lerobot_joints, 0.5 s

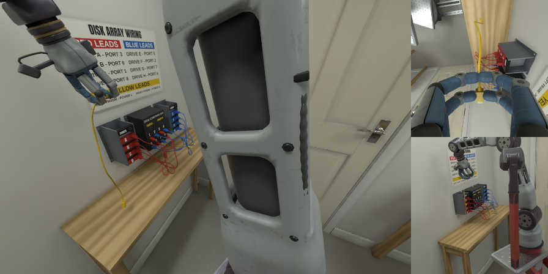R joints -20 10 84 -20 87 2, 768 83 1291, 11 -33 -94, 95 32 0, 0, tips 18 -7 130, 18 5 130, -18 13 130, -18 -13 130. Torso joints 419. Base. Camera 277 132 1414, 65 -56 -51, -65 -76 0
{"j1.pos": -19.6, "j2.pos": 9.9, "j3.pos": 83.6, "j4.pos": -20.2, "j5.pos": 86.9, "j6.pos": 2.3, "grip.pos": 0, "thumb_x.pos": 18.0, "thumb_y.pos": -6.6, "thumb_z.pos": 129.7, "index_x.pos": 18.4, "index_y.pos": 4.9, "index_z.pos": 129.9, "middle_x.pos": -18.4, "middle_y.pos": 12.9, "middle_z.pos": 129.9, "ring_x.pos": -18.4, "ring_y.pos": -13.1, "ring_z.pos": 129.6, "t1.pos": 418.9, "forward.pos": 0.0, "left.pos": 0.0, "turn_left.pos": 0.0}

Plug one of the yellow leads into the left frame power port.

{"j1.pos": -19.6, "j2.pos": 9.7, "j3.pos": 83.8, "j4.pos": -20.2, "j5.pos": 86.9, "j6.pos": 2.3, "grip.pos": 0, "thumb_x.pos": 18.3, "thumb_y.pos": 9.2, "thumb_z.pos": 117.2, "index_x.pos": 18.4, "index_y.pos": -20.0, "index_z.pos": 108.4, "middle_x.pos": -18.4, "middle_y.pos": -12.5, "middle_z.pos": 111.4, "ring_x.pos": -18.4, "ring_y.pos": 12.0, "ring_z.pos": 111.0, "t1.pos": 418.9, "forward.pos": 0.0, "left.pos": 0.0, "turn_left.pos": 0.0}
